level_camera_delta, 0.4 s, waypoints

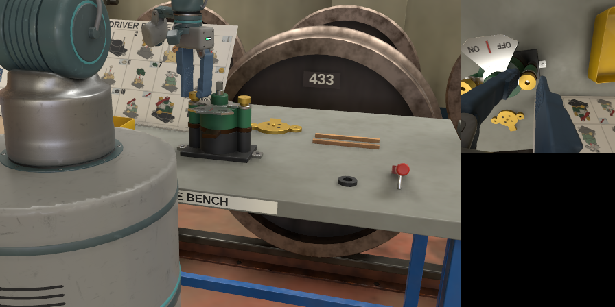R -93 261 1162, 0 100 0, -78 0 63, 35. Camera 1251, 0 33 94, 100 -1 0

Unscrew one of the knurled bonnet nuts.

R516500506500612500500
